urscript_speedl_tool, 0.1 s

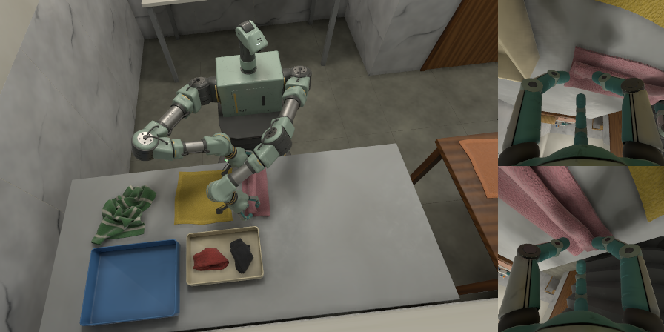R -63 1177 635, 45 89 4, -31 12 94, 40, tips 0 -28 146, 24 14 147, -24 14 146. L -56 1176 432, 45 89 4, -69 32 65, 40, tips 0 28 147, 25 -14 147, -24 -14 147. Base. Camera 2029, -5 88 48, 100 5 0

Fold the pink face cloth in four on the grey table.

speedl(in_tool([-0.007, -0.005, -0.042, -0.06, 0.30, -0.01]), a=5) # right
rq_move(183) # right
set_thumb([0.000, 0.000, 0.000]) # right
set_index([0.000, 0.000, 0.000]) # right
set_middle([0.000, 0.000, 0.000]) # right
speedl(in_tool([-0.001, 0.001, -0.037, -0.19, 0.23, -0.01]), a=5) # left
rq_move(183) # left
set_thumb([0.000, 0.000, 0.000]) # left
set_index([0.000, 0.000, 0.000]) # left
set_middle([0.000, 0.000, 0.000]) # left
set_base([0.000, 0.000, 0.00])
